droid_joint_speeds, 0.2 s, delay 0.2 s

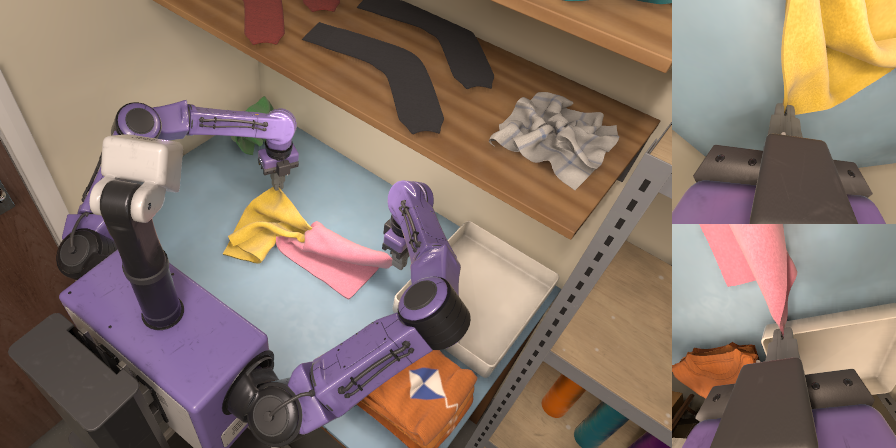R joints 128 29 46 89 -32 -85 -21, 551 -179 121, 0 -2 -100, 100 -5 0, 2. L joints 116 30 48 76 -38 -87 -59, 598 239 70, 0 8 -100, -88 47 4, 3. Torso joints 642. Base. Camera -197 -507 1189, 53 37 -76, 61 -79 4

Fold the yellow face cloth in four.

[0.00, 0.00, 0.00, 0.01, -0.01, 0.02, 0.00, 0.98, -0.17, -0.11, 0.06, -0.23, 0.02, 0.02, -0.30, 1.00, 0.000, 0.000, 0.000, 0.00]
